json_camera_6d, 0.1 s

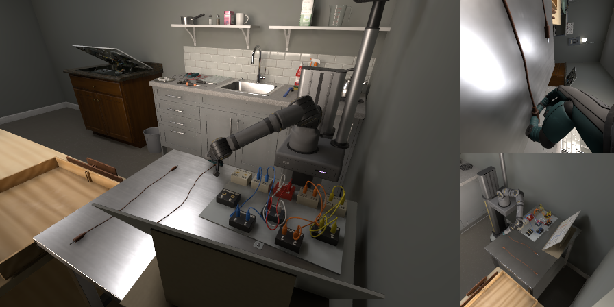R -55 45 985, 35 44 83, -81 -30 50, 2, tips 15 28 90, 15 48 91, 6 37 57. Base. Camera 621, 1 -87 -49
{"arm": {"position": [-0.055, 0.045, 0.985], "rotation": [-0.464, 0.850, -0.251, -0.813, -0.295, 0.503], "gripper": 0.002, "thumb": [0.015, 0.028, 0.090], "index": [0.015, 0.048, 0.091], "middle": [0.006, 0.037, 0.057]}, "base": [0.000, 0.000, 0.000]}

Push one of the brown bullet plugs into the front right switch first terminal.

{"arm": {"position": [-0.054, 0.041, 0.983], "rotation": [-0.462, 0.851, -0.250, -0.813, -0.293, 0.503], "gripper": 0.000, "thumb": [0.017, 0.042, 0.083], "index": [0.018, 0.034, 0.083], "middle": [0.006, 0.037, 0.056]}, "base": [0.000, 0.000, 0.000]}
